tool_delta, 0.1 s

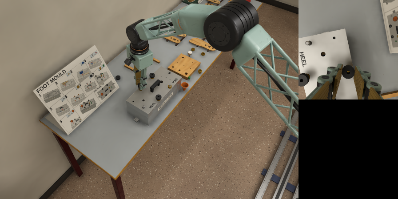R -43 1025 921, 0 100 0, -55 0 83, 30. Base. Camera 1187, 0 79 62, 100 -1 0

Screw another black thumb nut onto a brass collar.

R501500499500500500490 B500500500
